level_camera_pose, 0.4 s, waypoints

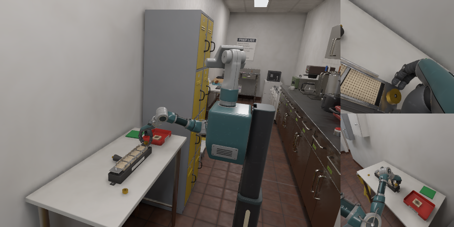R -122 582 1308, 1 100 1, -87 1 49, 40, tips 14 19 124, 24 74 125, 6 74 126, -10 40 61, -22 39 57. Base. Camera 665, 2 28 96, 100 -6 0
R469645577501600501413501549040t500500500i500500500m500500500r500500500l500500500 B500500500

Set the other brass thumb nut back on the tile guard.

R469644577501600501413501549040i500501500r500501505l501500503 B501500501
